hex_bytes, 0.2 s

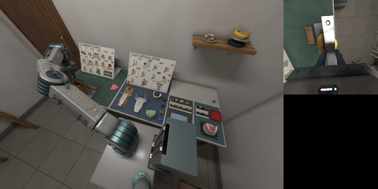R -562 540 562, -7 98 -19, -31 -21 -93, 31. Base. Head -74 54. Camera 734, 0 80 59, 100 0 0

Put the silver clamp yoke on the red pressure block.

80A7EB83B800800800CE9800800800800800
